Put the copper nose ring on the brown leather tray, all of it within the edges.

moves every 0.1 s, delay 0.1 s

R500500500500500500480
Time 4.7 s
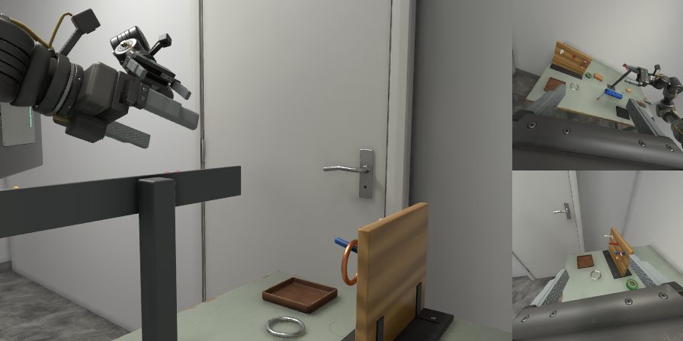C506 R469503394573536558567477429110e377518332 L449478494554539425432467434110e418472603

R503503503502501501500
R508508507506503503500
R515513512509506505500
R520517516511508506500
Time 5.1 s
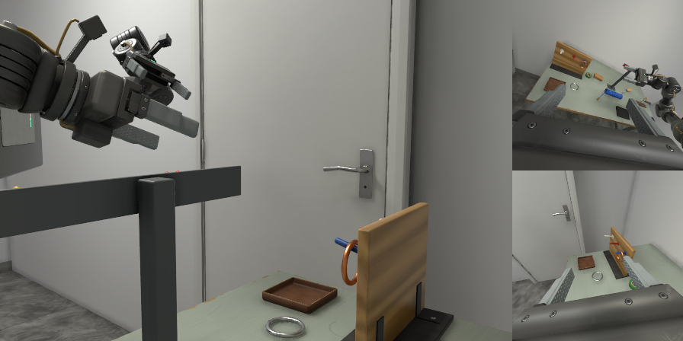C506 R471505396574535558565483426090e378518332 L449478494554539425432467434110e418472603

R525521520511510508500
R529524523511511510500
R532524525510512511500
R532524525509514512500e540487505
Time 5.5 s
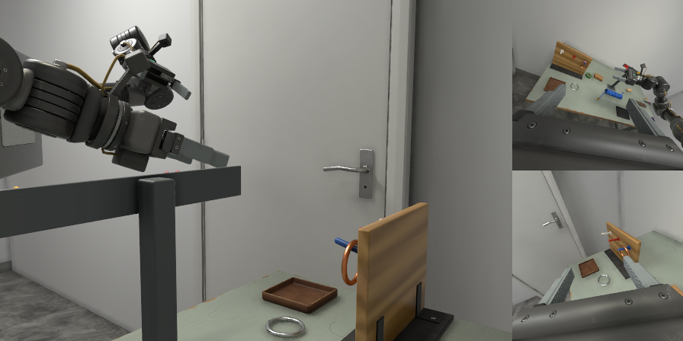C506 R482514404577536552555503417090e384518333 L449478494554539425432467434110e418472603

R530523522507515513500e546491511
R528519518505514513500e549500519
R527517517504514513500e553507528
R527516518503515514500e559507536
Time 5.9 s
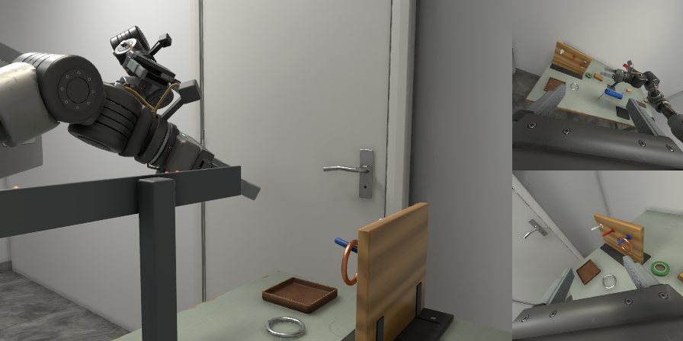C506 R494523413579545540535519409090e402515337 L449478494554539425432467434110e418472603

R529515518501516515500e564498541
R530512516500517515500e563487543
R528509514498517514500e557473539
R527508512498517513500e549455532
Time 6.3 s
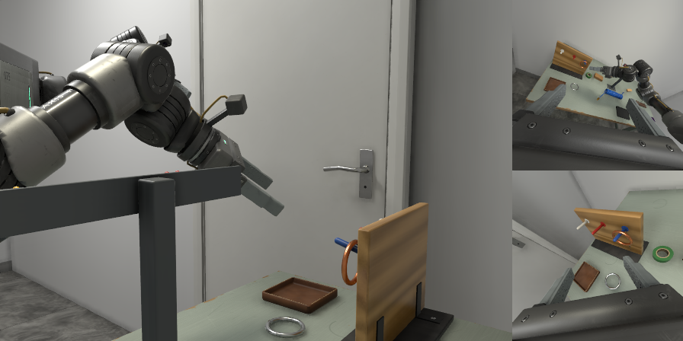C506 R506529419576561524509526404090e426515353 L449478494554539425432467434110e418472603

R527508506497518512500e541442525
R529511499496520513500e537439528
R531512494495522513500e535443539
R529516490493524514500e533446548
